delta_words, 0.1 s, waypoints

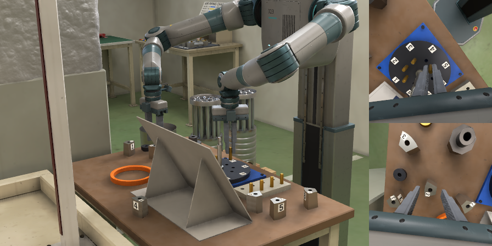R -138 646 2006, 0 100 0, 61 0 -79, 60. L 149 637 1829, 0 100 0, 100 0 2, 11. Base. Camera 725, -1 28 96, 100 3 0

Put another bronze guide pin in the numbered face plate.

R near 1 tipaway 0 L left 13 down 11 away 12 tipaway 0 close 4 B500500500
